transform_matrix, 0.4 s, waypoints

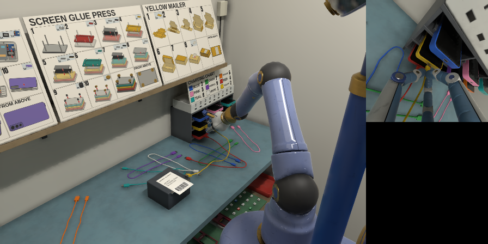R 611 -381 91, 73 -23 -64, -5 -95 30, 3, tips 0 -11 146, 4 2 142, -9 8 146. Base. Camera -129 665 759, 59 -67 -45, -75 -66 0
matrix: 0.682 -0.046 0.730 0.611 0.187 -0.954 -0.235 -0.381 0.707 0.297 -0.642 0.091; gripper: 0.003; thumb: 0.000 -0.011 0.146; index: 0.004 0.002 0.142; middle: -0.009 0.008 0.146
base: 0.000 0.000 0.000

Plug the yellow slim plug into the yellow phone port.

matrix: 0.680 -0.045 0.731 0.616 0.188 -0.954 -0.233 -0.381 0.708 0.296 -0.641 0.090; gripper: 0.000; thumb: 0.000 -0.003 0.142; index: 0.002 0.001 0.141; middle: 0.001 0.000 0.140
